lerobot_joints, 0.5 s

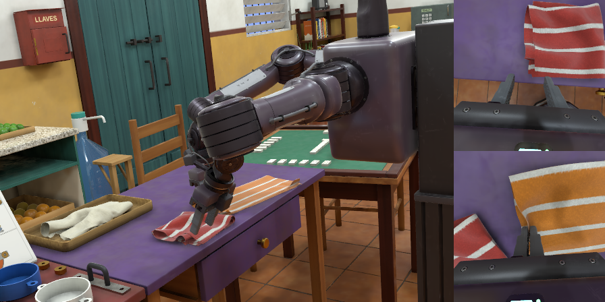R joints 97 -17 -123 52 -69 25 -9, 529 78 821, -1 -6 -100, -18 -98 7, 2. L joints 86 89 -102 140 -58 -33 -48, 391 292 861, 47 1 -88, 1 -100 0, 49. Torso joints 674. Base. Camera -427 1213 1341, 60 -77 -24, -80 -59 -11
{"right_j1.pos": 96.8, "right_j2.pos": -16.8, "right_j3.pos": -122.7, "right_j4.pos": 51.7, "right_j5.pos": -69.3, "right_j6.pos": 25.2, "right_j7.pos": -8.8, "right_grip.pos": 2, "left_j1.pos": 86.2, "left_j2.pos": 89.4, "left_j3.pos": -101.9, "left_j4.pos": 139.7, "left_j5.pos": -58.5, "left_j6.pos": -32.9, "left_j7.pos": -48.5, "left_grip.pos": 45, "t1.pos": 673.6, "forward.pos": 0.0, "left.pos": 0.0, "turn_left.pos": 0.0}

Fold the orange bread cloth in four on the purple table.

{"right_j1.pos": 96.7, "right_j2.pos": -16.9, "right_j3.pos": -122.8, "right_j4.pos": 51.4, "right_j5.pos": -69.4, "right_j6.pos": 25.3, "right_j7.pos": -9.0, "right_grip.pos": 33, "left_j1.pos": 86.2, "left_j2.pos": 89.4, "left_j3.pos": -101.9, "left_j4.pos": 139.7, "left_j5.pos": -58.5, "left_j6.pos": -32.9, "left_j7.pos": -48.5, "left_grip.pos": 45, "t1.pos": 673.6, "forward.pos": 0.0, "left.pos": 0.1, "turn_left.pos": 0.0}
